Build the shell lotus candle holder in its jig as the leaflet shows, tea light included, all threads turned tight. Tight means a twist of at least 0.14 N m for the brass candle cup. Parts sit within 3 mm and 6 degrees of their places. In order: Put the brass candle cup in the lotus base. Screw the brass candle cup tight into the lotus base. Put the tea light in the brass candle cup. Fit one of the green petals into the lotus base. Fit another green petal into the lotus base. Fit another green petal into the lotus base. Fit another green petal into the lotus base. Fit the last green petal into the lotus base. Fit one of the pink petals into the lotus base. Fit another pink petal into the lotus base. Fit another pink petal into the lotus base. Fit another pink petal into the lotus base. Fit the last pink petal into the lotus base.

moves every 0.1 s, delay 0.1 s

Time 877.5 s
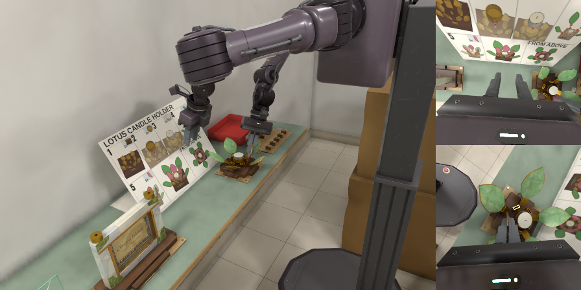C529 R520661521470588464406466494002e581556594 L470626487471594519554500584030e496538403

hold
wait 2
R502499501500500500522
hold
hold
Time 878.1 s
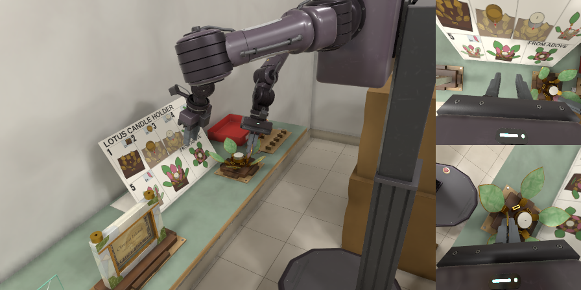C529 R520661521470588464406466494002e582556594 L470626487471594519554500584030e496538403

R501500500
hold
hold
R503495502
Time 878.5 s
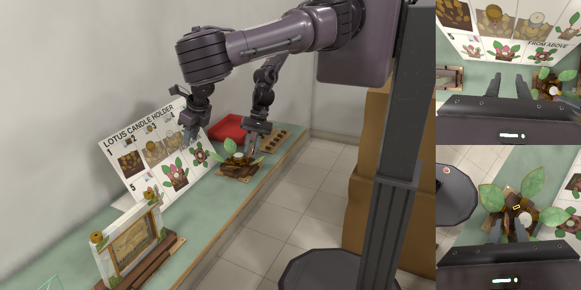C529 R520661521470588464406466494024e581556594 L470626487471594519554500584030e496538403

R506487505
R510480511500502500500
R513476516500506499500
R513479521499512497500
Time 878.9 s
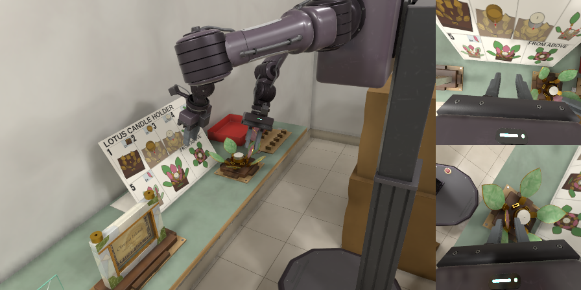C529 R523655525470588465406466497024e587551599 L470626487471594519554500584030e496538403

R512488525498521495500
R510495529497527494500
R510498530497529493500
R509497530497529493500
